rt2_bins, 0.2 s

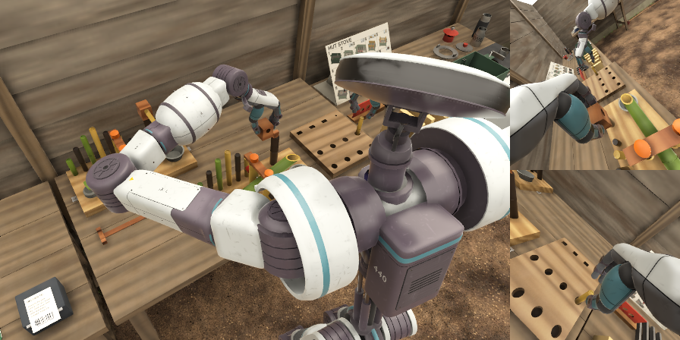R 647 -474 938, 0 0 -100, 90 43 0, 41, tips 21 27 153, 30 89 154, 6 89 155. L 599 -9 1063, -2 0 -100, -17 99 0, 38, tips 22 -28 153, 30 -86 155, 6 -87 154. Base. Camera -297 423 1985, 60 -26 -76, -39 -92 1

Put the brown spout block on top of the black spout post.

0 128 125 116 128 128 128 167 128 128 128 128 128 128 128 128 128 140 101 122 127 129 129 204 128 128 128 128 128 128 128 128 128 128 128 128
